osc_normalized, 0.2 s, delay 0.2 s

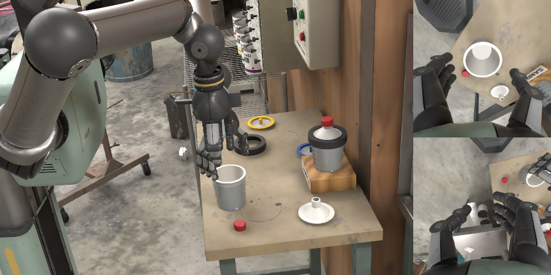R 442 -147 299, 0 0 -100, -1 100 0, 40, tips 0 -30 144, 23 28 146, 0 28 146, -23 28 146. L 429 83 134, 2 2 -100, 70 71 3, 106, tips 0 63 145, 23 -61 147, 0 -60 147, -23 -60 147. Base. Camera 577 -1122 868, -14 87 -48, 99 9 -12

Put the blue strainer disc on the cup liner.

[0.000, 0.000, 0.000, 0.000, 0.000, 0.000, 0.36, 0.000, 0.000, 0.000, 0.000, 0.000, 0.000, 0.000, 0.000, 0.000, 0.000, 0.000, 0.000, 0.005, 0.001, 0.001, 0.000, 0.000, 0.000, -0.66, 0.000, 0.000, 0.000, 0.000, 0.000, 0.000, 0.000, 0.000, 0.000, 0.000, 0.000, 0.000, 0.000, 0.000, 0.000]
